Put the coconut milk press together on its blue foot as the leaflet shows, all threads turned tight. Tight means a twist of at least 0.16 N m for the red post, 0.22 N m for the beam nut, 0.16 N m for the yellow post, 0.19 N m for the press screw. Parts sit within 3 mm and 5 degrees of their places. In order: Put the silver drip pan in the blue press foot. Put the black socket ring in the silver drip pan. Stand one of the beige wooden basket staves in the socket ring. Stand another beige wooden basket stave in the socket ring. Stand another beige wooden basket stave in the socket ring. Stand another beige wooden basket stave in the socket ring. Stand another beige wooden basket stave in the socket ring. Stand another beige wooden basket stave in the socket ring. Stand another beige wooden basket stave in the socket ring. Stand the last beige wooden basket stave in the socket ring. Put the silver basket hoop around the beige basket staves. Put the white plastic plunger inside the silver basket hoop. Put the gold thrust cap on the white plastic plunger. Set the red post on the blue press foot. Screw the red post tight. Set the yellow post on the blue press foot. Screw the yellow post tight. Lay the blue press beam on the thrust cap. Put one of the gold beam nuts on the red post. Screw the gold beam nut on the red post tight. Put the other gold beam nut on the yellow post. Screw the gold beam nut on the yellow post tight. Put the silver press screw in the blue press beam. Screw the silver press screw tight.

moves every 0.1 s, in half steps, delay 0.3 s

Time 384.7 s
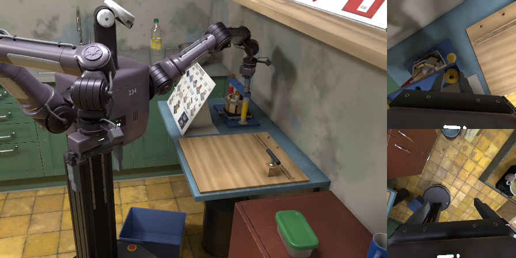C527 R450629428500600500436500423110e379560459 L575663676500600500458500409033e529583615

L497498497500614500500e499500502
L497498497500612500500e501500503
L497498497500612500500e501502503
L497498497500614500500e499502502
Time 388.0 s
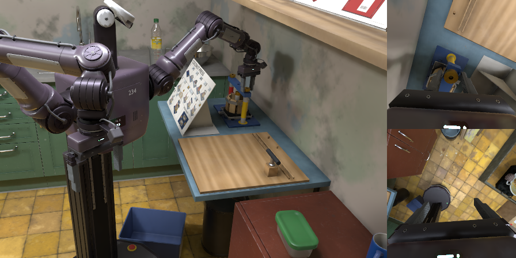C527 R450629428500600500436500423110e380560459 L575663676500600499422500438045e519572618

L498498499502388501500e503500497
L496498498500388500500e503500499
L496498500500388500500e503502499
L496498500500388500500e502502501
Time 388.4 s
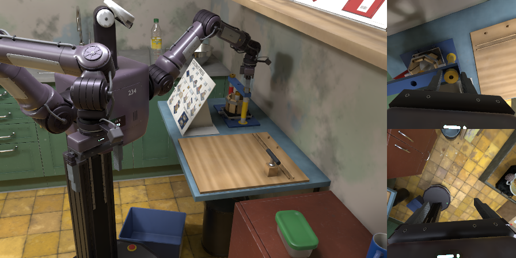C527 R450629428500600500436500423110e380560459 L575663676500600500497500400045e517571619

L497498501501388498500e500502500
L498498499501386498500e499500502
L496498498500386500500e499500502
L496498498500388500500e502500501
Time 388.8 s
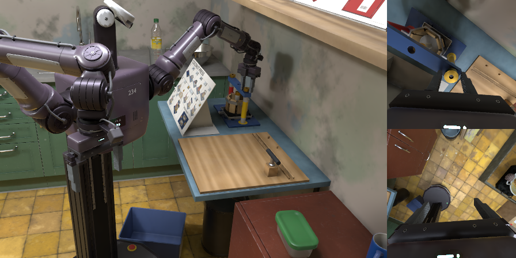C527 R450629428500600500436500423110e379560459 L575663676500600500574500433045e517571619

L496498500500386500500e502502501
L497496501500394500500e501502503
L497496501500436500500
L498498499498478499500
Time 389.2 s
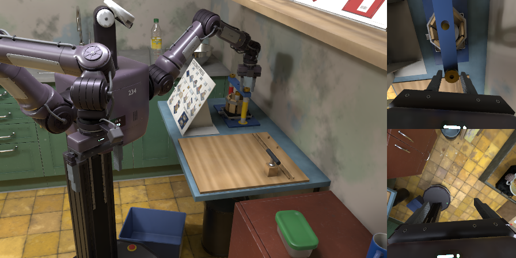C527 R450629428500600500436500423110e380560459 L575663676500600500599500514045e516571619

hold
hold
L496498498500502500476
hold
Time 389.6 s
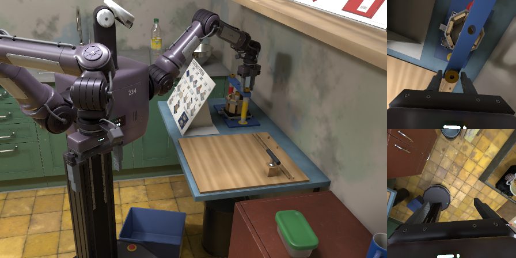C527 R450629428500600500436500423110e380560459 L575663676500600499585500552045e516571620

hold
hold
hold
hold
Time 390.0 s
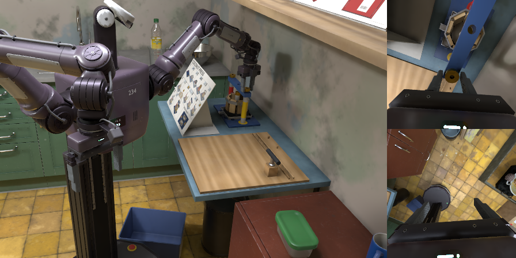C527 R450629428500600500436500423110e380560459 L575663676500600499586500552036e516571620

L496498500500508500500
L496498500500548500500
L496498500501592498500
L496498500503610499500
L496498498503612499500
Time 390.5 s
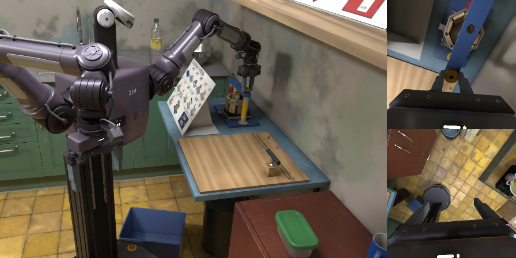C527 R450629428500600500436500423110e379560459 L576663676500600499587500550033e516571620

L498498499500612500500
L498498499500614500500
L498498499500612500500
L498498499500612500500
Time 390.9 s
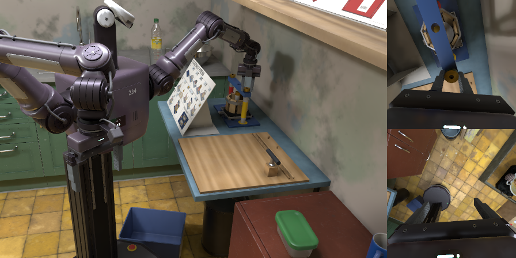C527 R450629428500600500436500423110e379560459 L575663676500600500597500474033e520573617

L498498499501612498500
L498498499501614498500
L499498497500614500500
L499498497500612500500e513520499
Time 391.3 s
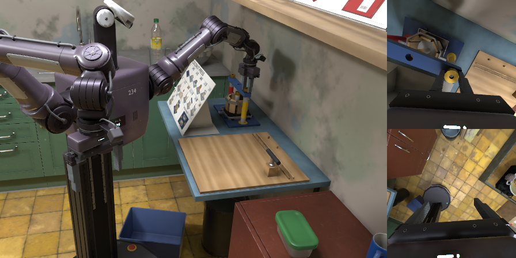C527 R449629428500600500436500423110e380560459 L575663676500600500543500410033e524578616

L499498497500612500500e505510498
L497498497501612498500e503502499
L497498497501612498500e501500498
L497498497500614500500e500500500
